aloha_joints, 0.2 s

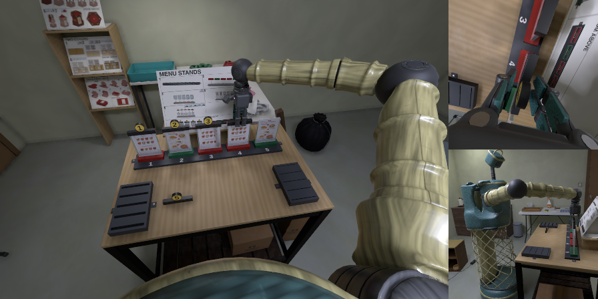R joints 108 51 67 94 100 81 -41, 799 -333 162, 0 -1 -100, 99 -16 0, 36. Torso joints 691. Base. Head -19 44. Camera 128 -27 677, 68 -23 -69, -32 -95 0
[1.879, 0.893, 1.173, 1.637, 1.748, 1.409, -0.719, 0.32, 0.691, 0.000, 0.000, 0.000, -0.330, 0.767]

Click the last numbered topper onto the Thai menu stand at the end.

[1.896, 0.893, 1.177, 1.635, 1.759, 1.427, -0.721, 0.35, 0.691, 0.000, 0.000, 0.000, -0.330, 0.767]
